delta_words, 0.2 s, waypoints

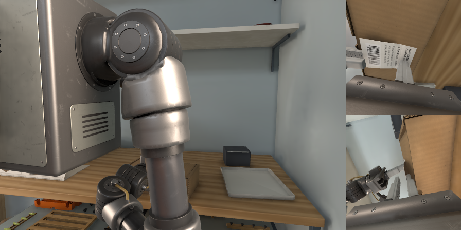R -43 264 773, 33 12 94, -4 99 -12, 18. L -7 273 857, 20 98 -7, 34 0 94, 0. Base. Camera 365, 0 10 99, 100 0 0

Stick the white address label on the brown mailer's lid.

R right 1 up 1 away 1 tipaway 0 L right 1 down 8 tipaway 0 B500500500
